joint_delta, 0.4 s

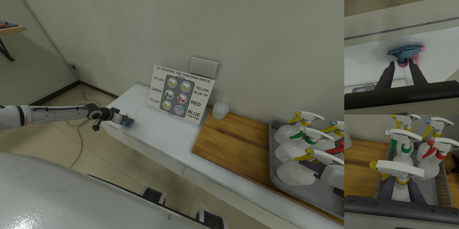R joints 12 94 -41 126 27 -43 78, 458 -432 541, 67 -11 -73, -17 -99 0, 36. L joints 56 75 -94 89 69 -19 -164, 514 455 409, 57 -11 -82, 19 98 0, 44. Torso joints 33. Base. Camera 145 25 1000, 63 21 -74, 32 -95 0

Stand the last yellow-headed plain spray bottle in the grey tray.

R496488495492484500504494 L531477453473506517507500 T499 B500500500
